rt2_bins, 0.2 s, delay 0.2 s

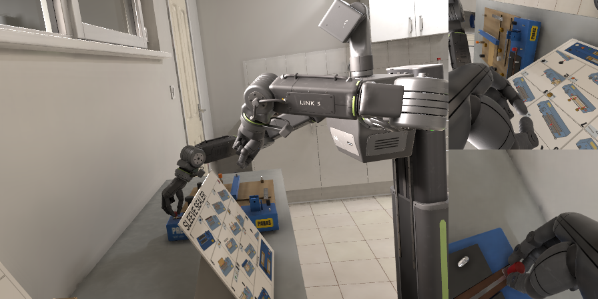R 670 -171 84, 0 0 -100, 94 34 0, 7, tips 12 29 104, 21 48 106, 5 49 105, -8 36 49, -18 35 44. L 473 270 308, 57 -2 -82, 33 92 21, 0, tips 15 -31 90, 16 -48 92, 5 -37 63, -9 -34 56, -18 -33 50. Base. Camera 572 1226 535, -7 -98 -18, -99 9 -13

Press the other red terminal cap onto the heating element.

0 128 129 126 128 128 128 255 128 128 128 128 128 128 128 128 128 128 128 128 128 128 128 128 128 128 128 128 128 253 128 128 128 128 128 128 128 128 128 128 128 128 128 128 128 128 128 128
